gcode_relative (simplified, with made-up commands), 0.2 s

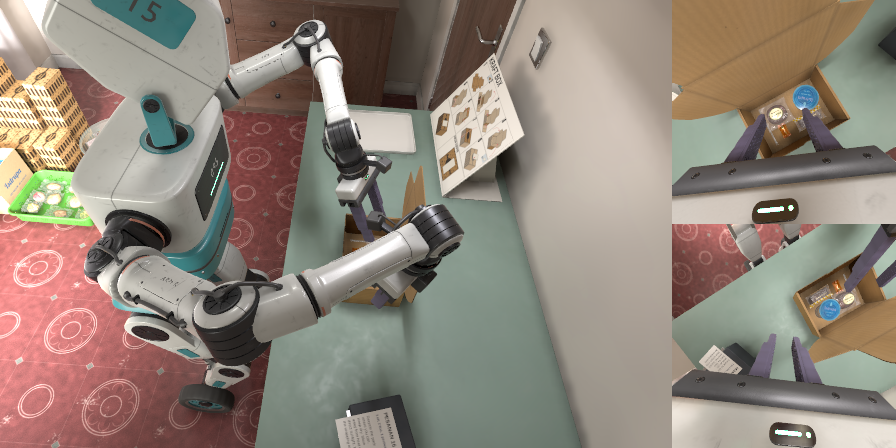R 521 -202 227, -14 12 -98, 62 79 1, 30. L 507 26 155, 38 -16 -91, -36 -93 1, 68. Base. Camera 418 -590 927, -1 62 -78, 100 8 5

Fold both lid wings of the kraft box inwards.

T1 G91 G1 X19.9 Y3.7 Z3.1 A3.0 B2.8 C-15.0 S29.6
T2 G91 G1 X-1.0 Y46.5 Z20.7 A0.0 B0.1 C-12.3 S65.4
